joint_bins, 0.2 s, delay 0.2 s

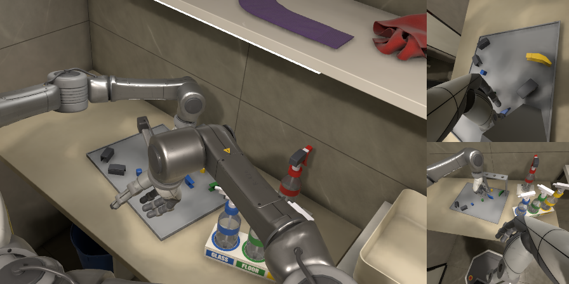R joints 88 71 -67 131 -73 67 -87, 362 -70 298, -52 45 -72, 82 3 -57, 71, tips 11 7 134, 25 95 135, 7 94 135, -11 96 131. L joints 66 36 -57 57 -101 101 -12, 690 160 55, 23 -40 -88, 71 -55 44, 8, tips 16 -33 135, 17 -67 135, 7 -47 80, -11 -43 72. Torso joints 714. Base. Camera 29 -606 976, 55 55 -63, 76 -65 10

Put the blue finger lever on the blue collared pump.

128 128 128 128 128 128 128 176 128 128 128 128 128 128 128 128 128 128 128 128 127 125 127 124 127 126 127 19 128 128 128 128 128 128 128 128 128 128 128 128 128 128 128 128
